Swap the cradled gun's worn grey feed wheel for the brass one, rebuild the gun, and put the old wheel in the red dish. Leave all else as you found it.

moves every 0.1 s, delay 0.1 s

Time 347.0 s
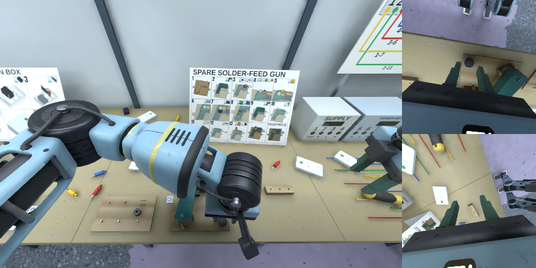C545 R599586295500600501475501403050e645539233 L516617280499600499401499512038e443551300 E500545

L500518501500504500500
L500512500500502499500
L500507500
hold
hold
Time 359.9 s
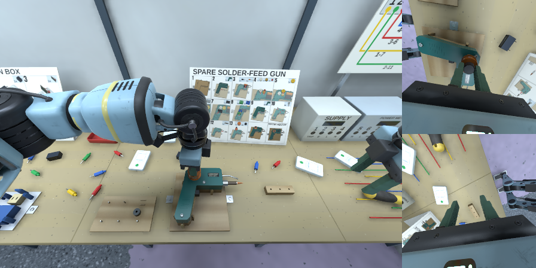C545 R599586295500600501475501403050e645539233 L495602312499600500533501594024e420542298 E500545

L500500500500558500500
L500500500499557500500
L500500500499557500500
L500500500500557500500e500498500
L500500500500557500500
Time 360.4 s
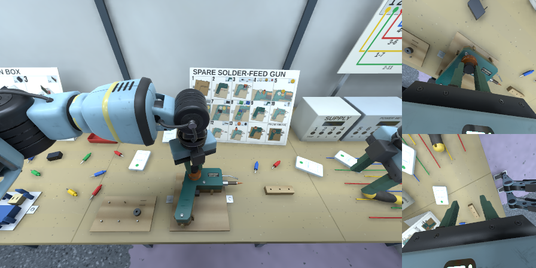C545 R599586295500600501475501403050e645539233 L495602312500600500599500514024e420542298 E500545

L500500500500557500500
L500500500500557500500
L500500500500555501500
L500500500500551501500
L500500500500539500500e500497500
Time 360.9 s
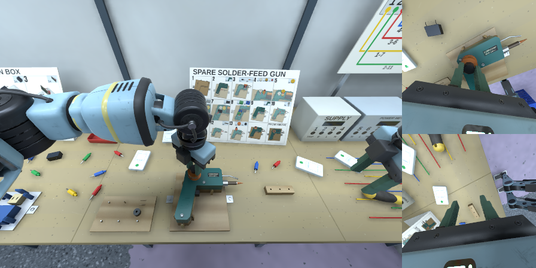C545 R599586295500600501475501403050e645539233 L495602312499600500562500421024e420543298 E500545

L500500500500525500500
L500500500500512501500
hold
L500500500500501500500
hold
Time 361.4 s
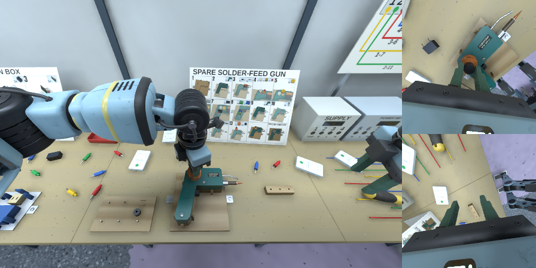C545 R599586295500600501475501403050e645539233 L495602312499600500541500409024e420542298 E500545

hold
L500500500500499500511
hold
hold
hold
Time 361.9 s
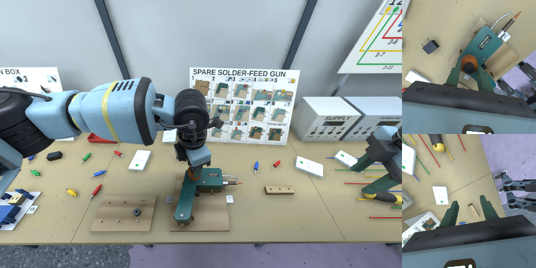C545 R599586295500600501475501403050e645539233 L495602312499600500542500409035e420542298 E500545

L500500500500499500500
L500500500500492500500
L500500500500482500500
L500500500500467500500
L500500500500454500500
L500500500500447500500
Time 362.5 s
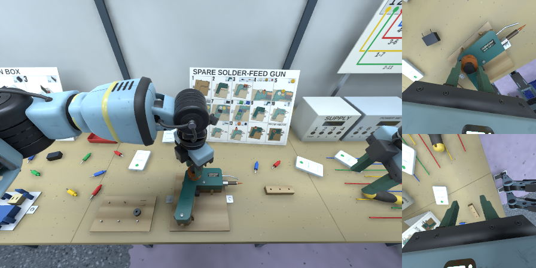C545 R599586295500600501475501403050e645539233 L495602312499600500573500431035e420543298 E500545

L501500500500444500500
L501500500501443500500e500497500
L500500500501443500500
L500500500500443500500
L500500500500443500500
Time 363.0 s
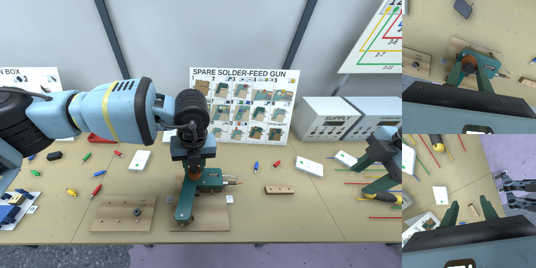C545 R599586295500600501475501403050e645539233 L495602312499600500595501531035e420542298 E500545

L501500500500443500500
L501500500500443500500e500498500
L500500500500443500500
L500500500501443500500
L500500500501443500500
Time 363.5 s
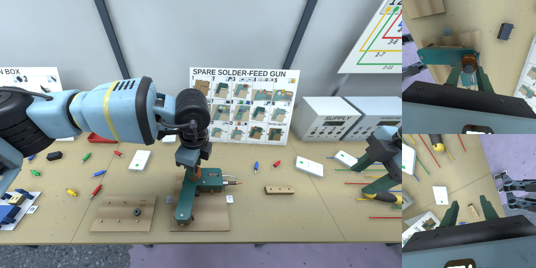C545 R599586295500600501475501403050e645539233 L496602312499600499517501599035e420542298 E500545

L500500501500443500500
L500500501500443500500e500497500
L500500500500443500500
L499500500501443500500
L499500500501443500500
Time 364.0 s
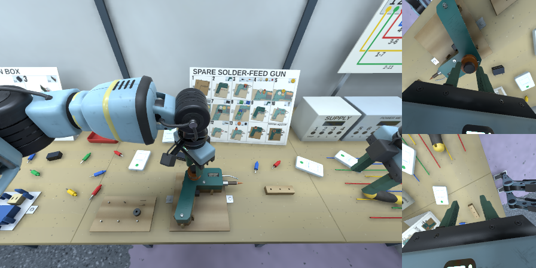C545 R599586295500600501475501403050e645539233 L496602312500600500420500561035e420541298 E500545

L500500500500443500500
L500500500500443500500
L499500500500445500500
L499500500500449500500e501496500
L500500500500461500500
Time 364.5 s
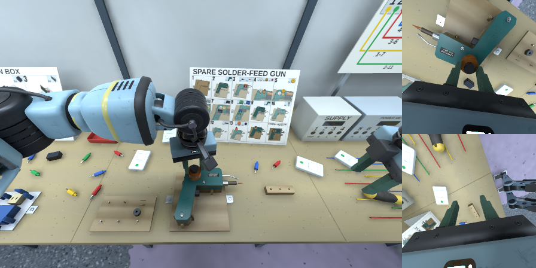C545 R599586295500600501475501403050e645539233 L495602312500600500409500460035e420541298 E500545

L500500500500475500494
L500500500500488500500
hold
L500500500500500500494
hold
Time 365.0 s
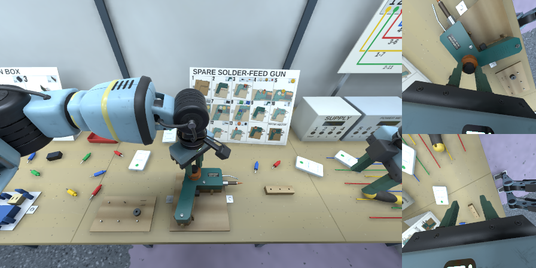C545 R599586295500600501475501403050e645539233 L495602312500600500426500432025e420541298 E500545

L500500500500500500494
hold
hold
L500500500500501500500
L500500500500508500500
L500500500500518500500
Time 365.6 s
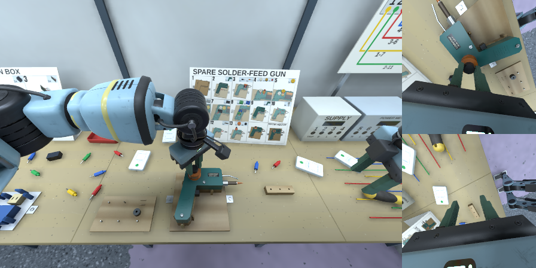C545 R599586295500600501475501403050e645539233 L495602312500600500425500434025e420541298 E500545

L500500500500533500500
L501500500500547500500
L501500500500554500500
L501500500500556500500
L501500500499556500500e500498500
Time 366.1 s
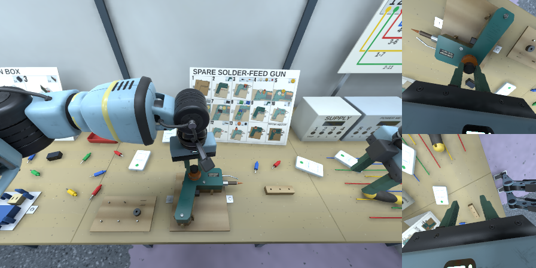C545 R599586295500600501475501403050e645539233 L495602312500600500400500506025e420542298 E500545

L501500500499557500500
L501500500500557500500
L500500500500557500500
L500500500500557500500
L500500500500557500500e500498500
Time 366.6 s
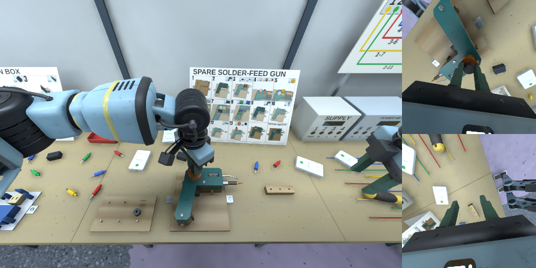C545 R599586295500600501475501403050e645539233 L495602312499600500459500591025e420542298 E500545

L500500500500557500500
L500500500500557500500
L500500500499557500500
L500500500499557500500
L500500500500557500500e500498500
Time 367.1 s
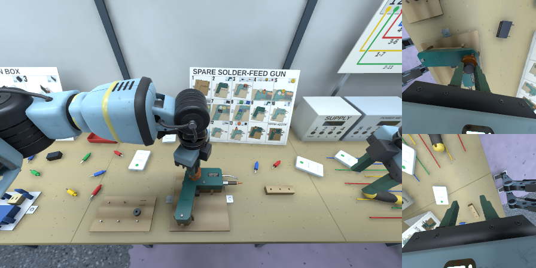C545 R599586295500600501475501403050e645539233 L495602312499600500562501579025e420543298 E500545

L500500500500557500500
L500500500499557500500
L500500500499557500500
L500500500500557500500e501498500
L500500500500557500500
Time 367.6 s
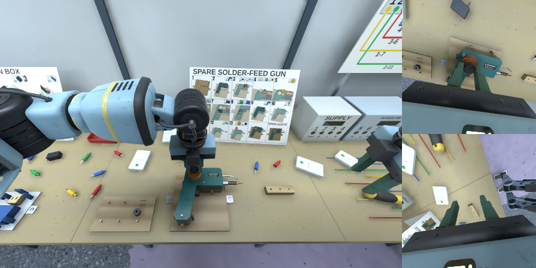C545 R599586295500600501475501403050e645538233 L495602311500600500598500482025e420542298 E500545

L500500500500555500500
L500500500500551500500
L500500500500539501500
L500500500500525500500
L500500500500512500500
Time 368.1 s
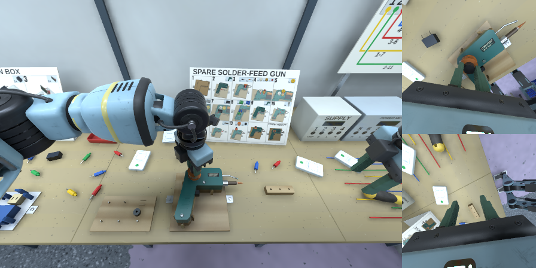C545 R599586295500600501475501403050e645539233 L495602312499600500548500412025e420543298 E500545

L500500500500504500500
hold
hold
L500500500500500500510
hold
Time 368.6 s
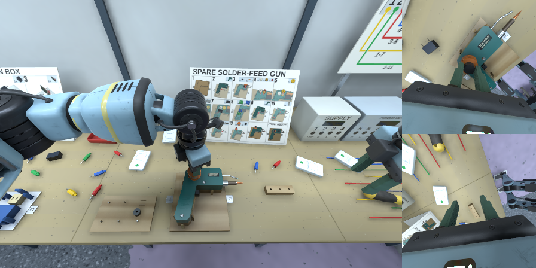C545 R599586295500600501475501403050e645539233 L495602312500600500542500409026e420543298 E500545

hold
hold
L500500500500498500500
L500500500500492500500
L500500500500483500500
L500500500500469500500e501496500
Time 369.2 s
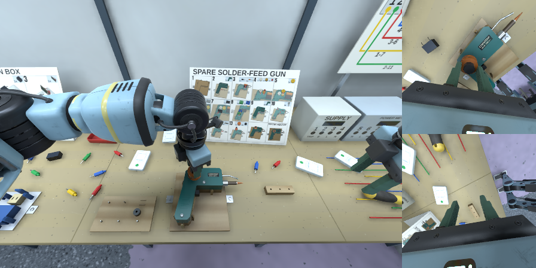C545 R599586295500600501475501403050e645539233 L495602312500600500550500413035e420543298 E500545

L500500500500456500500
L501500500500449500500
L501501500500446500500
L500500500500446500500
L500500500500446500500
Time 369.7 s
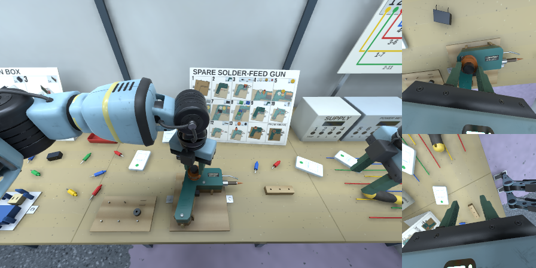C545 R599586295500600501475501403050e645539233 L495603312500600500599500484035e420543298 E500545

L500500500500445500500
L501500500500445501500e500496500
L500500500501445501500
L500500500501445500500
L500500500500445500500
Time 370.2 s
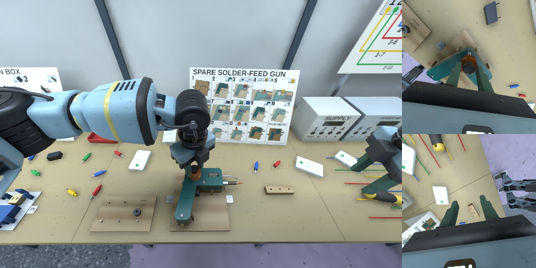C545 R599586295500600501475501403050e645539233 L495603312499600500563501577035e420542298 E500545

L500500501500445500500
L500500500501446500500
L500500500501445500500
L500500500500445500500e500497500
L500500501500445500500
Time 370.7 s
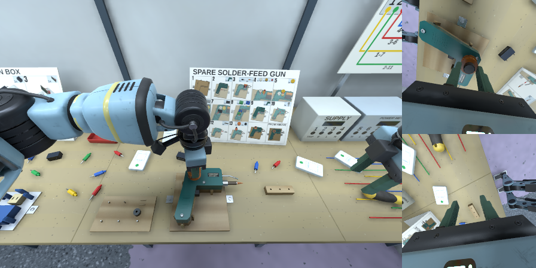C545 R599586295500600501475501403050e645539233 L495603312499600500464500593035e420542298 E500545

L500500501501446500500
L500500500501446500500
L500500500500447500500
L499500500500451500500
L499500500500463500500
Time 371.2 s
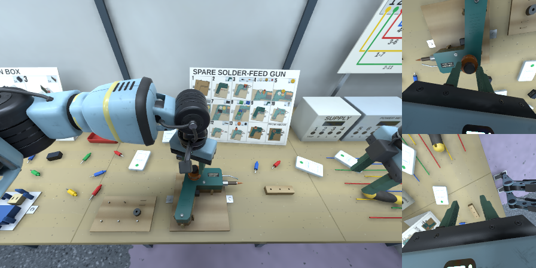C545 R599586295500600501475501403050e645539233 L495602312499600500402499519035e420542298 E500545

L500500500500477500494
L500500500500489500500
L500500500500497500494
hold
L500500500500500500494
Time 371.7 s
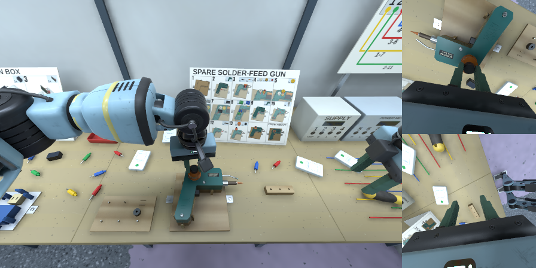C545 R599586295500600501475501403050e645539233 L495602312499600500401499488025e420543298 E500545

hold
L500500500500502500500
L500500500500508500500e500496500
L500500500500517500500
L501500500500531500500
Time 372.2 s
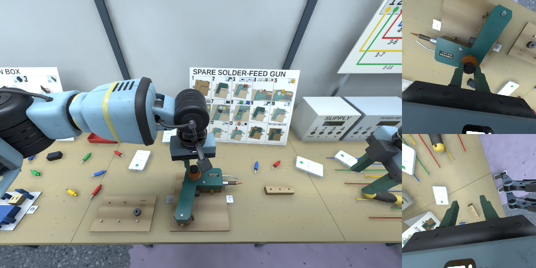C545 R599586295500600501475501403050e645539233 L495602312499600500400499497024e420541298 E500545

L501500500500544500500
L501500500500550500500
L500500500500553500500
L500500500499555500500e500498500
L500500500499555500500
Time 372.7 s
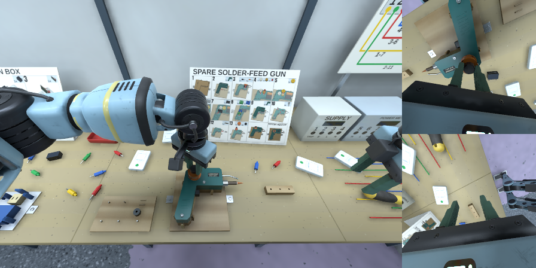C545 R599586295500600501475501403050e645539233 L495602312499600500434500575024e420542298 E500545

L500500500500554500500
L500500500500555500500
L500500500499555500500
L500500500499555500500e500498500
L500500500500554500500
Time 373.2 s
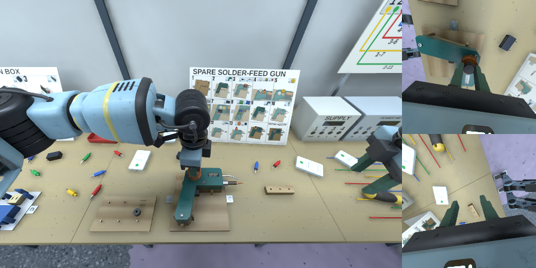C545 R599586295500600501475501403050e645539233 L496602312499600500522500597024e420542298 E500545

L500500500500554500500
L500500500499555500500
L500500500499555500500
L500500500500555500500e501498500
L500500500500554501500
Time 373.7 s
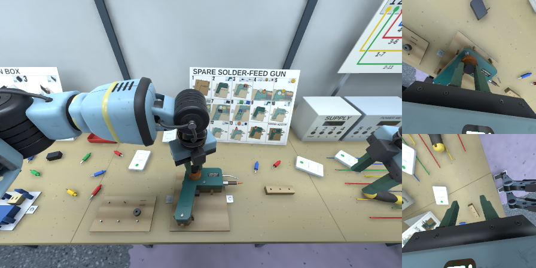C545 R599586295500600501475501403050e645539233 L495602311500600500598500520024e420542298 E500545

L500500500500552501500
L500500500500549500500
L500500500499538500500
L500500500500525501500
L500500500500512500500
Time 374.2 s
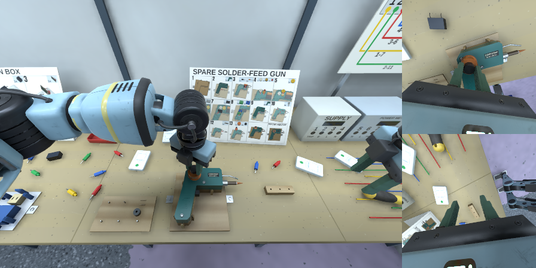C545 R599586295500600501475501403050e645539233 L495602312499600499580500441025e420543298 E500545

L500500500500504500500
hold
hold
L500500500500501500511
hold
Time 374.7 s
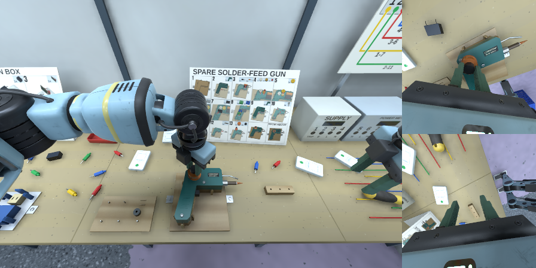C545 R599586295500600501475501403050e645539233 L495602312499600500576500435025e420543298 E500545

L500500500500500500500
hold
L500499500
L500496500
L500492500
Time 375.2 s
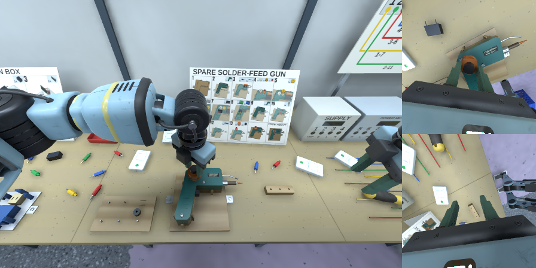C545 R599586295500600501475501403050e645539233 L495602312499600500576500435036e420543298 E500545

L500489499
L499488499
L497489499
L490491494500499500500
L479494488500498500500e478493494
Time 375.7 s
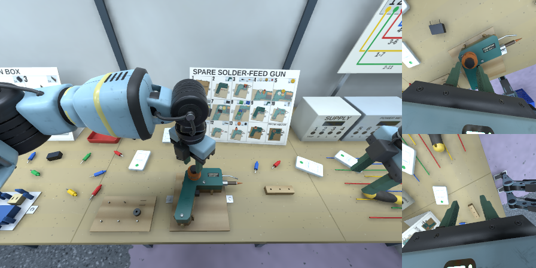C545 R599586295500600501475501403050e645539233 L493596310499600500576501436036e417540298 E500545

L467496482500497500500
L458498477500496500500
L454500474499495500500
L454502473499495500500
L456508475500495500500
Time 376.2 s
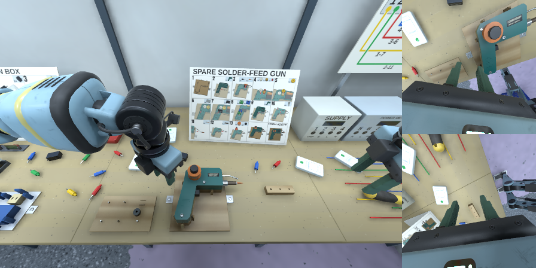C545 R599586295500600501475501403050e645539233 L471595298500600500581500442036e395539288 E500545

L461517478500495500500e463507474
L467527482499495501500
L474534486499496501500
L482531490500497500500
L489520494500498500500
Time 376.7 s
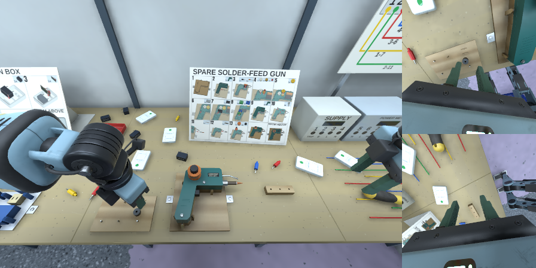C545 R599586295500600501475501403050e645539233 L454609289500600500586500449036e379546276 E500545

L494510497
hold
hold
L500500500
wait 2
L500503500
L500507500
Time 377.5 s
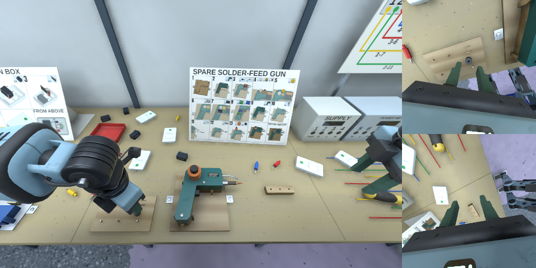C545 R599586295500600501475501403050e645539233 L453612288499600500586500449036e378548275 E500545

L499513500
L499518500
L499518500
L500515500
L500511500
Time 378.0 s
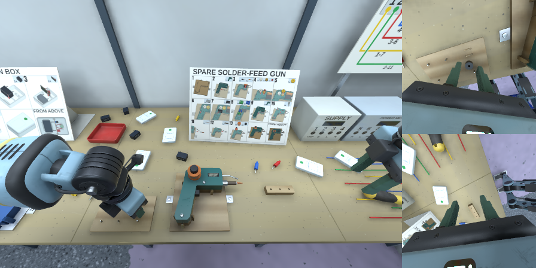C545 R599586295500600501475501403050e645539233 L453620288499600500586500449036e378552275 E500545

L500506500
hold
L500501500
L500500500500500500497
Le501496501
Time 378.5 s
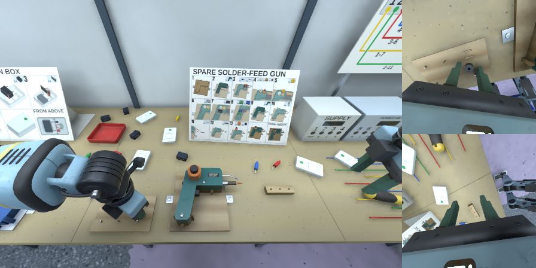C545 R599586295500600501475501403050e645539233 L453622288499600500586500449033e378553275 E500545

L500500500500500500497
hold
L500500500500500500497
hold
L500500500500500500497
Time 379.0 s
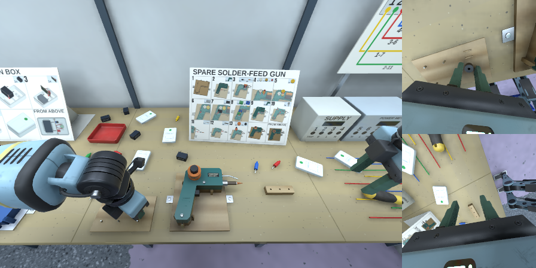C545 R599586295500600501475501403050e645539233 L453622288499600500586500449027e378553275 E500545

hold
L500500500500500500497
hold
L500500500500500500497
hold
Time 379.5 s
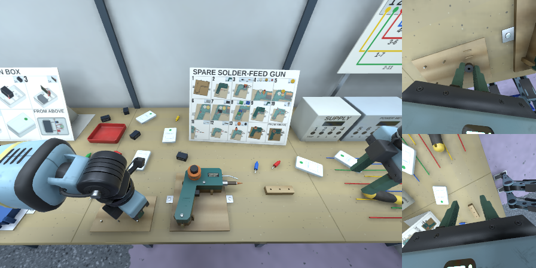C545 R599586295500600501475501403050e645539233 L453622288499600500586500449019e378553275 E500545

L500500500500500500497
hold
L500500500500500500497
hold
L500500500500500500497
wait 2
L500497500
L500494500
L500488501
L500482501
L500473503
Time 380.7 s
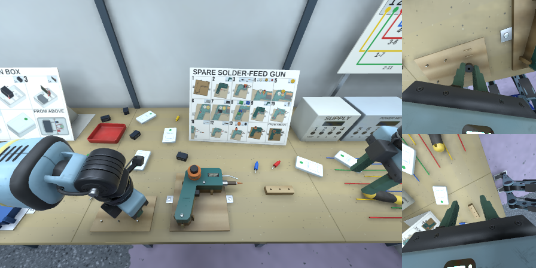C545 R599586295500600501475501403050e645539233 L453618288499600500586500449018e378550275 E500545

L501465507
L501458510
L501455514e501476502
L500462520e503479503
L500473525e506486505
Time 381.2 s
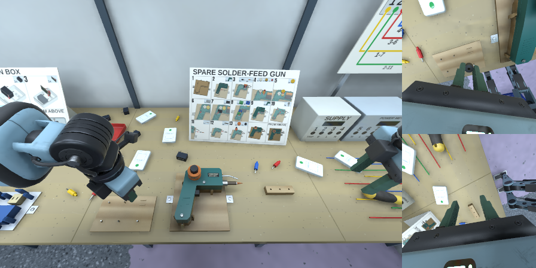C545 R599586295500600501475501403050e645539233 L453597294499600500586500449018e378539276 E500545

L500485523
L500495518
L500500509
L500500503
hold
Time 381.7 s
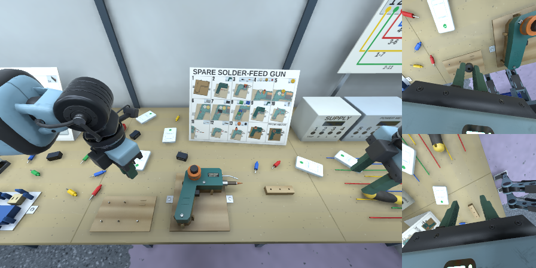C545 R599586295500600501475501403050e645539233 L453592303499600499586500449018e380538278 E500545

hold
hold
B505495500
B513488499
B521480498
B527474497
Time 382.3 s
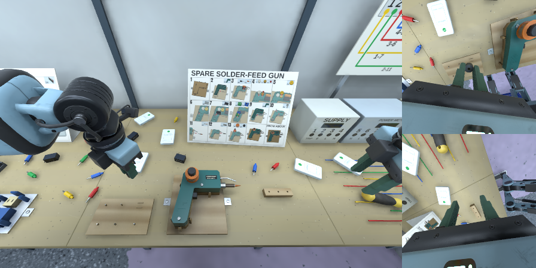C545 R599586295500600502475501403050e645539233 L453592303499600500586501449018e381538278 E500545

B530471498
B529472498
B525476498
B518483498
B509491499
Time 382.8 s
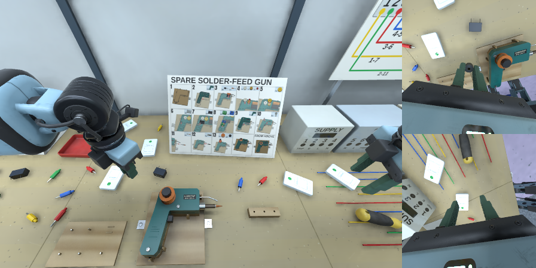C545 R599586295499600501475501403050e644538232 L452592303499600499586501449018e380537277 E500545

hold
hold
hold
hold
hold
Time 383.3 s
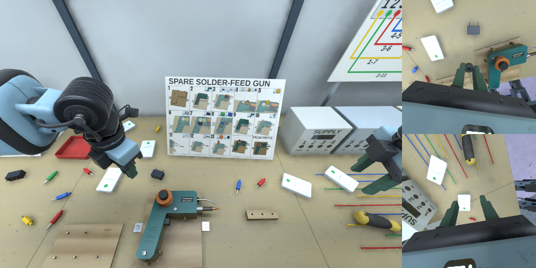C545 R599586295500600501475501403050e645539233 L453592303499600500586501449018e380538278 E500545

hold
hold
L493500504500497500500
L485500509500493500500
L473500516500488500500
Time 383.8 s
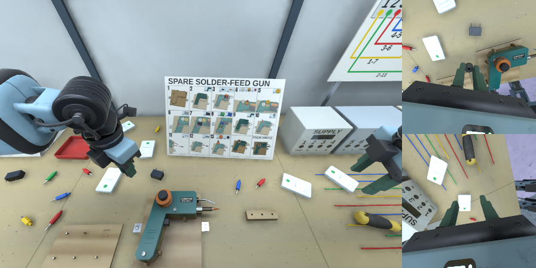C545 R599586295500600501475501403050e645539233 L449592305499600500589501454018e379538276 E500545

L463499523500484500500
L457499527500482500500
L454499528501480500500
L453500528501479500500e488500485
L454500528500480500500e492498489
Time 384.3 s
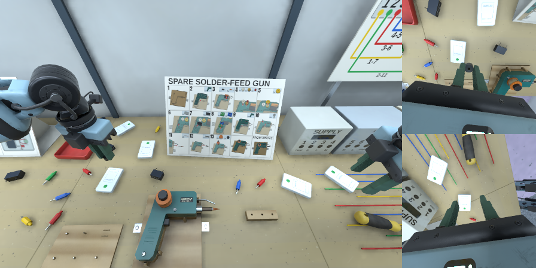C545 R599585295500600501475501403050e645539233 L426591319500600499599500488018e370539267 E500545

L454499529501480501500
L453499529501479501500
L454501528500479500500
L454499528501480500500
L455501528501480501500
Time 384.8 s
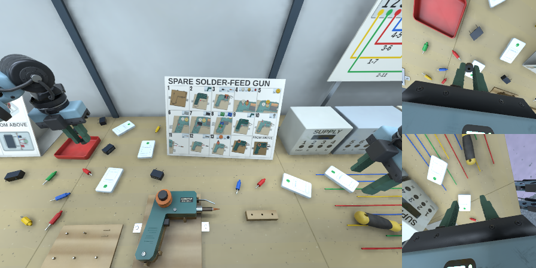C545 R599586295500600501475501403050e645539233 L401592335500600499596500527018e369540265 E500545

L457505527501480501500
L462515525500480500500
L466525522500480500500e510506513
L473533518501481501500
L480535514501483501500
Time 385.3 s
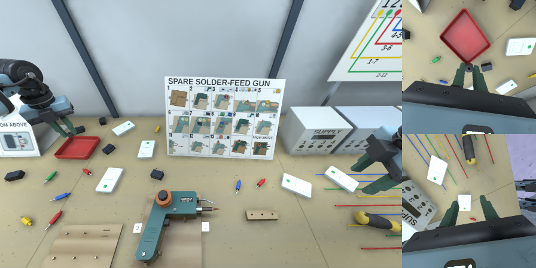C545 R599586295500600501475501403050e645539233 L380602348500600499579501561018e374543271 E500545

L487527509501488501500
L493516505501494500500
L497507502500497500500
hold
hold
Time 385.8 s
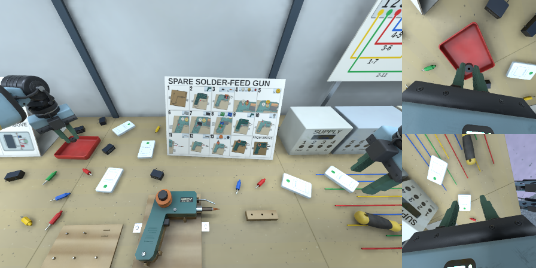C545 R599586295500600501475501403050e645539233 L376610350499600499571501570018e376547274 E500545

hold
hold
L500504500
L500510500
L501517500
L500522501
